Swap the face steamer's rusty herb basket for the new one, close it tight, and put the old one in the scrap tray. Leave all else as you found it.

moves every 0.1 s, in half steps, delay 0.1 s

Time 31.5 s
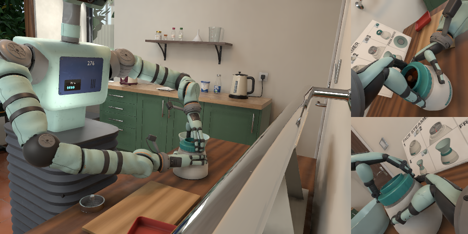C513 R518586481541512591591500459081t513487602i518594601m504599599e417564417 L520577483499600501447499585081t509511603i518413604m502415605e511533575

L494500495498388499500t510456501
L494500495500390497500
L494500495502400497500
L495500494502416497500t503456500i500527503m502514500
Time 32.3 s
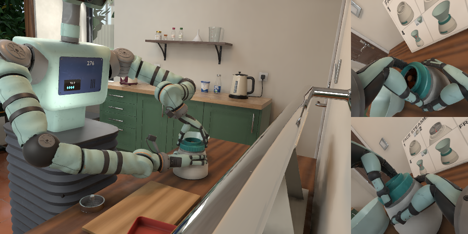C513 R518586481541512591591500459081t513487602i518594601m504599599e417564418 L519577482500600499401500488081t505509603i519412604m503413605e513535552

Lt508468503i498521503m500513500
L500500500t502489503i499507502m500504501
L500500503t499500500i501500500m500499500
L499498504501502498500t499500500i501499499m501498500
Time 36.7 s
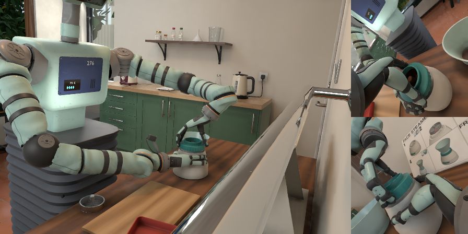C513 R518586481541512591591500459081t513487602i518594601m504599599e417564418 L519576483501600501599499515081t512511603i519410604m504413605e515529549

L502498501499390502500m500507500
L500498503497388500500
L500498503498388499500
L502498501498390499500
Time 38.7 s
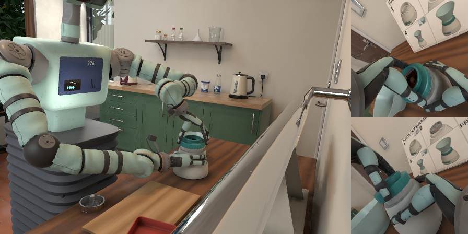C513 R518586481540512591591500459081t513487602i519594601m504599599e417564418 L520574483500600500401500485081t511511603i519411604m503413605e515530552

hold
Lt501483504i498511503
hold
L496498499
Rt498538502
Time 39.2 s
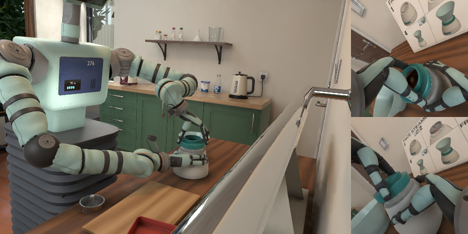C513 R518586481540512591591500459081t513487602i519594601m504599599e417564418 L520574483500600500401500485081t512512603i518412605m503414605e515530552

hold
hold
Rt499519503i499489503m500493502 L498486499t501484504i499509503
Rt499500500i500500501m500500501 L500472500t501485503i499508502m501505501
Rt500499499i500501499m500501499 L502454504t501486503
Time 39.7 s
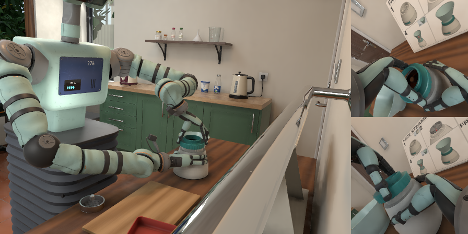C513 R518586481540512591591500459081t513487602i519595601m504600599e417564418 L520573483500600500401500485081t512512603i518412604m503414605e515528552

Rt499498499i500500499m500501498 L508444509497500500500
Rt499499499i500501499m500502498 L532458524486502499500i499507502m501503500
R496496502500498500500t499498499i499503498m500503498 L557482545474506498500i499506502
Rt499492494i499509492m500509493 L571500558467506498500
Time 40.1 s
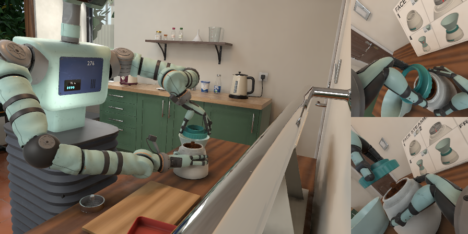C513 R518586481541511591591500459081t513484600i520598600m504602597e417564418 L525564486500600492401499487081t512513602i518412605m503415606e515527563

R496496505500500500500t499488492i498511490m499508494 L576510559465506497500t501486503
Rt498492494i499509491m499505497 L574522555466506495500
R497494498t500496497i499502498m499500501 L567532550466508495500
R492490487m500497503 L559544544468506496500
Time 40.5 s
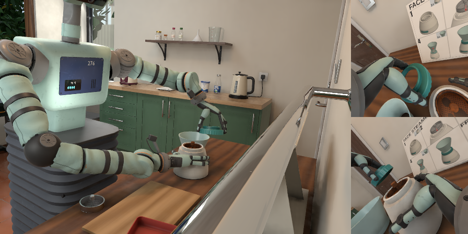C513 R518586481540512591591500460081t512473593i518609591m504610592e417563418 L542568497500595468400498492081t513511603i518411604m503413605e506532586

R489484477m500497502 L555552541471506496500t499489503m501505501
R489482474 L550562537472504494500
R488482476i500499500 L542566534474504495500
R488480476 L531560528477504498500e477524518
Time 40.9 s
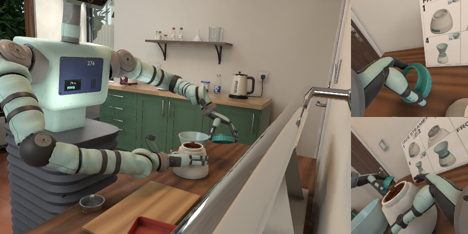C513 R517584476540512591591500459081t513472593i517607593m503607594e415562413 L554580505501586448400499497081t512512603i518411604m504414606e498537596

R489474482 L523544522482502497500
R488472486 L516528515490502497500
R487468490e468536516 L507516508493500500500
R487466490 L500508503
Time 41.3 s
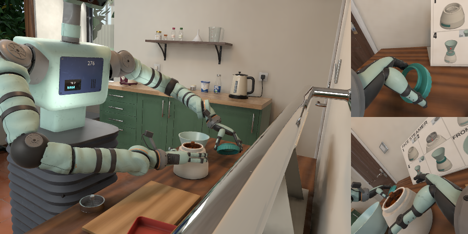C513 R515579472540512591591500460081t513472593i518606593m503607594e409565413 L559589509500579439400500499081t512512603i518411604m504414606e496540598

R487470490 L499502502
R491480496
hold
R497494500 L498496499
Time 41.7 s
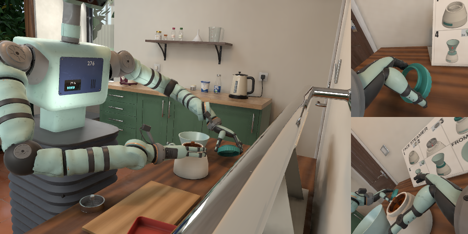C513 R514575471540512591591500460081t513472593i518606593m503607594e406569415 L559590509501579438400500499081t512512603i518411604m504414606e496541598

hold
hold
hold
R498478503t500505503i500496503m500495504
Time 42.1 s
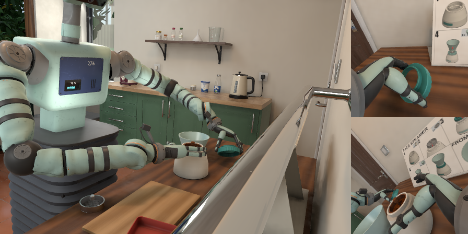C513 R514575471540512591591500460081t513472593i518606593m503607594e406569415 L559590509501579438400500499081t512512603i518411604m504414606e496541597

R499460504497500500500t500510507i500490508m500489508 Lt501486503m500504500
R502462507484496505500t500511507i500490508m500488508
R506470509468490509500t500508505i500488508m500488508
R509478512458486513500t500505502i500487506m500488504
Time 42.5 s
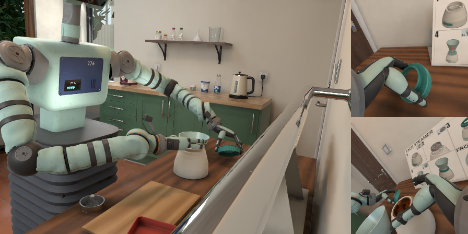C513 R515568472536524590593498463081t513483600i517596601m503594603e408569416 L559590509501579438400500499081t512511603i518411604m503414606e496541597

R510482513451486516500t500504502i500484504m500487502
R510482513449486515500t500504502i500487502m500488500
R511484516451484516500t500505502i500491500m500488500
R511484518451484516500t500508503i500491500m500488500
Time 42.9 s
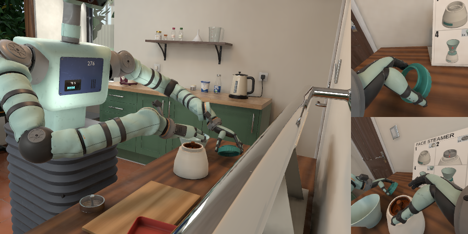C513 R517567475522559578597498474078t513488603i517578605m503579605e421554410 L559590509501579438400500499081t512511603i518411604m503414606e496541597

R511484516452486514500t500511502i500488500m500488500
R504488508470492510500i500487500m500488500
Rt500511500i500495500m500495500
Rt500510500i500495500m500495500
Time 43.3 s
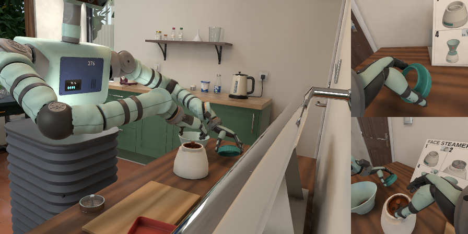C513 R519566477512576563598500481052t513500605i517565605m504565605e430542410 L559590509501579438400500499081t512511603i518411604m503414606e496541597

Rt500510500
Rt500511500m500498500
Rt500500499
R499498502t500503500i500496500m500498500
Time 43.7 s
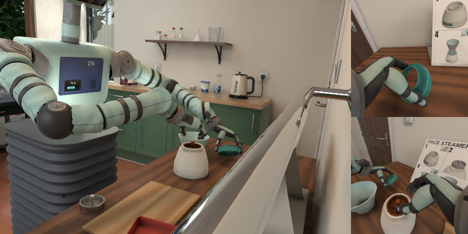C513 R519566477512576564598500481039t513511605i517563605m504563605e430542410 L559590509501579438400500499081t512511603i518411604m503414606e496541597

R498498499t500503500i501500500m500500501
Rt500506500i500501500m500501500
Rt500503500i500501500m500500499
Rt500503500i500501500m500500499
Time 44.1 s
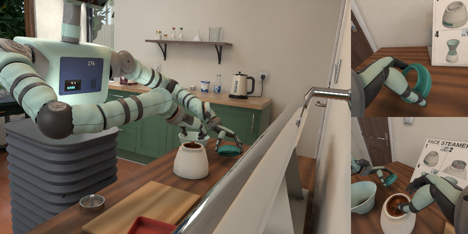C513 R519566477512576564598500481035t513515605i518562605m504562605e430542410 L559590509501579438400500499081t512511603i518411604m503414606e496540598

hold
R498502503498498499500i500499500m500501501e501510508
R498512509t500505499i500496499m500499500e502514514
R499518514t500502500i500498500m500499500
R499518514t500503500i500498500
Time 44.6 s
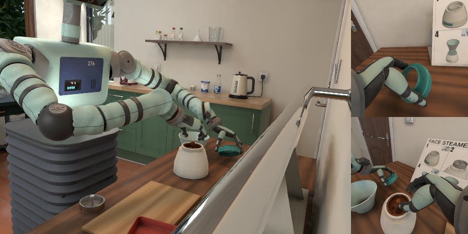C513 R519568478512577563598500482031t513518604i518560605m504562605e430544412 L559590509501579438400500499081t512511603i518411604m503414606e496540597

R499518512t500507499i500496500m500498500
R500514510t500499500i500501500m500499500
R498510509t500498500 Lt499487503i500507502m500505500
R498510506
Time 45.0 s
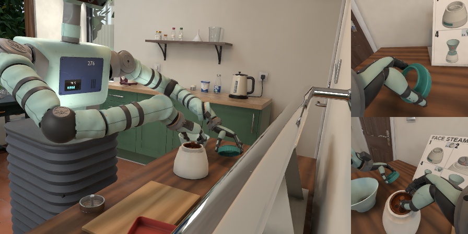C513 R520572481512577563598500482027t513521604i518559605m504561605e430546414 L559590509501579438400500499081t512511603i518411604m503414606e496540597

R498510506i500501500
R498510509
R498506506
hold
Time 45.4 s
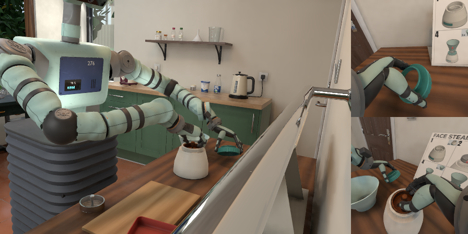C513 R520575482512577563598500482030t513519604i518561605m504561605e431547416 L559590509501579438400500499081t511512602i519412605m503414605e496540597

R497498500 Lt502486504i499505502m501503501
hold
hold
Rt500504500i500496500m500496500
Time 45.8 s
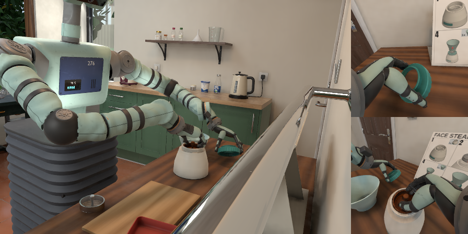C513 R520575482512577563598500482030t513519604i518561605m504561605e431547416 L559590509501579438400500499081t512511603i518411604m504413606e496540597

Lt500488503i499507502m500506500
Rt500504500i500496500m500496500
Rt500504500i500496500m500496500
Ri500496500m500496500
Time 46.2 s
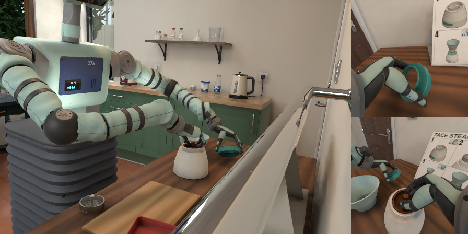C513 R520575482512577563598500482022t513522604i518557605m504557605e431547416 L559590509501579438400500499081t512511603i518411604m503413606e496540597

Rt500503500i500496500m500496500
Rt500503500i500496500m500496500
Rt500504500i500495500m500496500
Ri500495500m500496500
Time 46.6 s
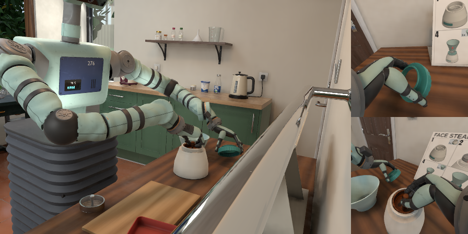C513 R520575482512577563598500482013t513526604i518552605m504551605e431547416 L559590509501579438400500499081t512511603i518411604m503413606e496540597

Rt499500500i500495500m500496500
Rt500499500i500500499m500495500
Ri500501500m500495500
Rt500504499i500497499m500500499
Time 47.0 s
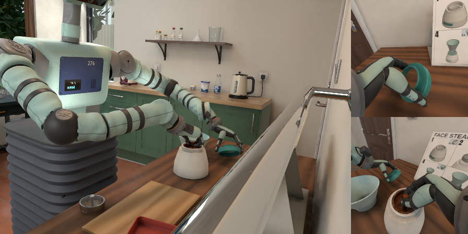C513 R520575482512577563598500482010t513525605i518549606m504548605e431547416 L559590509501579438400500499081t512511603i518411604m503413606e496540597

Rt500509498i500494499m500500499
hold
Rm500498499
R496492499t500508498i499494498
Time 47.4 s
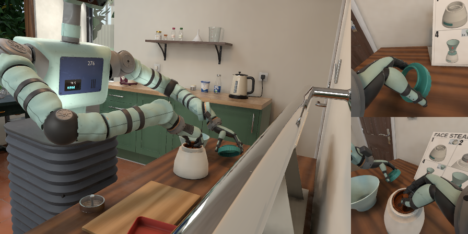C513 R520575482512577563598500482008t513527604i518548606m504548605e431547416 L559590509501579438400500499081t512511603i518411604m503413606e496540597

R496486499
R498480499t501507498
R497476500
R497474500t502508498
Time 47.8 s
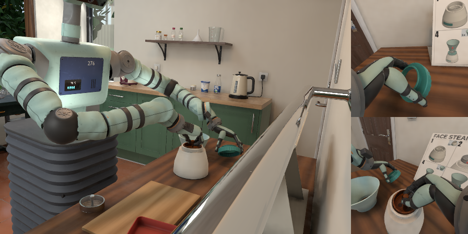C513 R520573482512577563598500482008t512527604i518548606m503548605e431546415 L559590509501579438400500499081t512511603i518411604m503413606e496540597

R497470500
R497468500i500493498
R496468499 Lt499488502
R496474499
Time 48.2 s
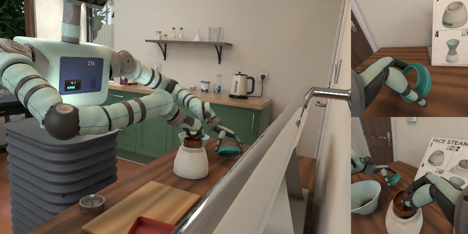C513 R520568482512577563598500482008t513527604i518548606m503548605e432543414 L559590509501579438400500499081t512511603i518411604m503413606e496540597

R498482499
R498488499
hold
hold
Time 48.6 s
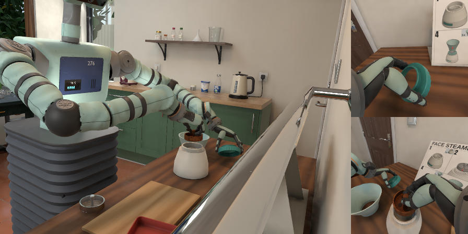C513 R520564482512577563598500482008t513527604i519548606m503548605e433541413 L559590509501579438400500499081t512510603i518410604m503413605e496540597

hold
R489496477500504500500
R484496451500508500500e475508474
R476496425500512500500e460510460
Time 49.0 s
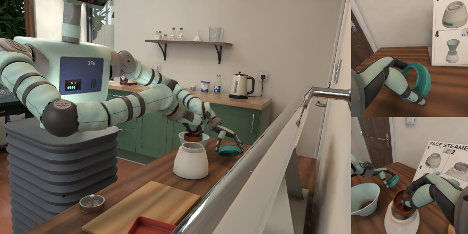C513 R519564477514577563598500479008t513527604i519548606m503548605e430542410 L559590509501579438400500499081t512509603i518410604m503412605e496540597

R470498406500516500500
R469496397500518500500
R470496396500520500500t502510497i499492497m500497499
R470498396500520500500t502511497
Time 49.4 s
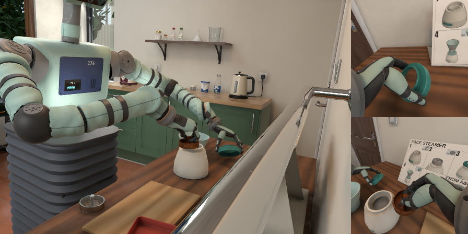C513 R514564458521577561595500467008t513527604i519548606m503548605e421542401 L559590509501579438400500499081t512509603i518410604m503412605e496540597

R469498397500518500500e441500462
R470496396500518500500e443498465
R470498396500518500500e445494469 Lt500490503i500508503m501507501
R469498397500520500500
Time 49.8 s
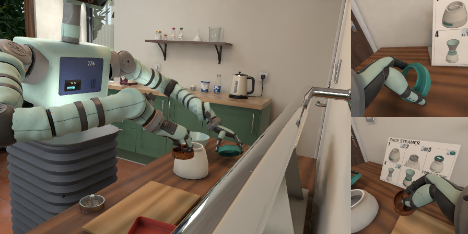C513 R507564432531576557588499453007t513528604i519547606m503547605e404541390 L559590509501579438400500499081t512511603i518410604m503413605e496540598

R469496397500520500500
R471496399500518500500
R471498399499518502500 Li499505501m500504500
R472502400499520502500
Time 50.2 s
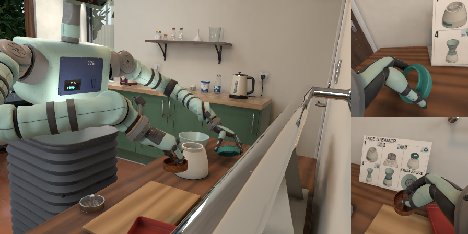C513 R502564412538576552581500442007t513528604i519547606m503547605e395539386 L559590509501579438400500499081t512513602i519412605m504414606e496540598

R473510403500520500500
R472522410498518499500e467510498
R475534417498514499500
R479548425500514500500
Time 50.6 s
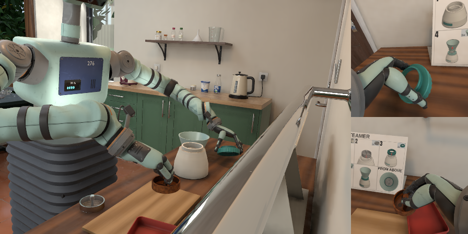C513 R497568391544577546573500431007t513528604i519547606m503547605e386538384 L559590509501579438400500499081t512513602i519412605m503414606e496540598

R482556434500512500500
R483552450500510500500i498491497
R487540463500508500500
R492526477497506500500 Lt502486503i498505501
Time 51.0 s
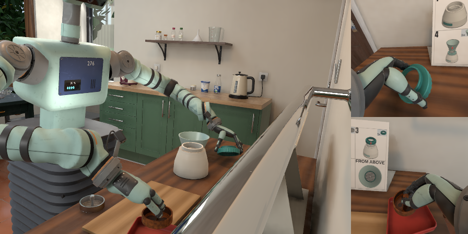C513 R493580377548576543567500425007t513527605i517548606m503547605e383542385 L559590509501579438400500499081t512513602i519412605m503414606e496540597

R494514488
R496506495500502500500
R498500499
hold
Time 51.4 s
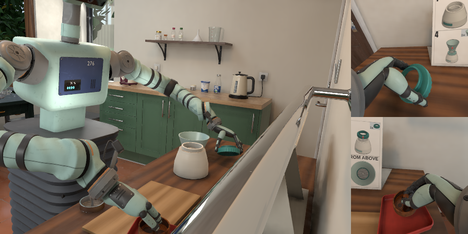C513 R493583375549577542565500424007t513527605i517548606m503547605e383543386 L559590509501579438400500499081t513511603i518412604m503414606e496540598

Lt499487503
hold
R497496500
R497500500
R496514505
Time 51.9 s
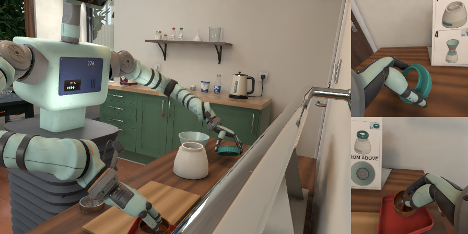C513 R493583375549577542565500424007t513527605i517548606m503547605e383543386 L559590509501579438400500499081t512512603i518412604m503414606e496540598

R495530506
R496538505500502500500
R496536502
R497528500
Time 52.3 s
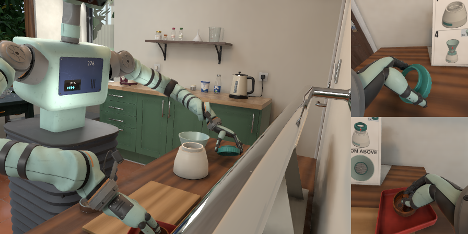C513 R493590376549577542565500424007t513527605i517548606m503547605e383546387 L559590509501579438400500499081t512512603i518412604m503414606e496541597

R497518500
hold
R498502503
hold
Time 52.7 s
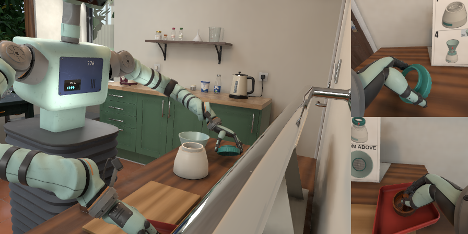C513 R493593376549577541565500424007t513527605i517548606m503547605e384548388 L559590509501579438400500499081t512512603i518412604m503414606e496540597

hold
Rt500508498i500493497m500499500
R499502502500498500500t500503499i500498499 Lt499486503i500505501m502504500
Rt500499500i500501500m500501500
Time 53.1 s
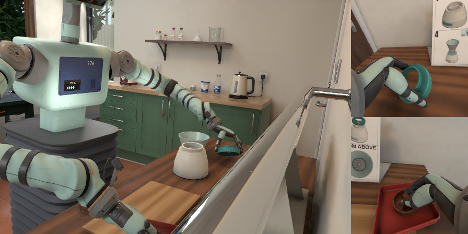C513 R493593376549577542565500424008t513528605i517548606m503547605e384548388 L559590509501579438400500499081t512512603i518412604m503414606e496541597

R497502500500500500500t500498500m500501500
Rt500498500i500501500m500502500
R497492500t500497500i500502500m500503500
R498474503t500495500i499507500m500507500
